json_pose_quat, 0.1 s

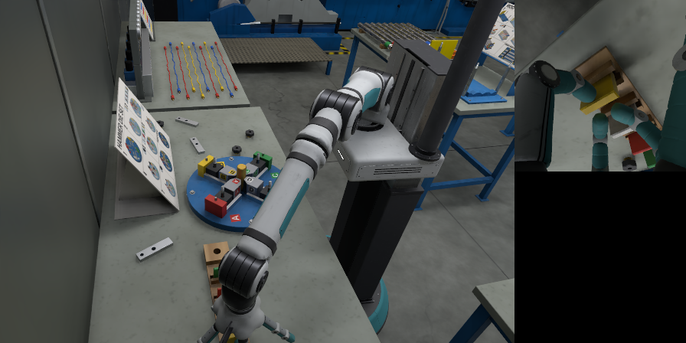R 521 556 52, 0 -7 -100, 8 -99 7, 24, tips 0 -21 133, 112 -37 130, 12 16 132, -12 16 132, -113 -37 129. Base. Camera 602 956 835, -17 -76 -62, -98 16 8
{"arm": {"position": [0.521, 0.556, 0.052], "rotation": [0.035, 0.998, 0.042, -0.002], "gripper": 0.024, "thumb": [0.000, -0.021, 0.133], "index": [0.112, -0.037, 0.130], "middle": [0.012, 0.016, 0.132], "ring": [-0.012, 0.016, 0.132], "little": [-0.113, -0.037, 0.129]}, "base": [0.000, 0.000, 0.000]}

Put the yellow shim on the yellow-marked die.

{"arm": {"position": [0.522, 0.556, 0.046], "rotation": [0.034, 0.999, 0.042, -0.001], "gripper": 0.025, "index": [0.113, -0.037, 0.129], "middle": [0.012, 0.016, 0.133], "ring": [-0.012, 0.017, 0.133]}}
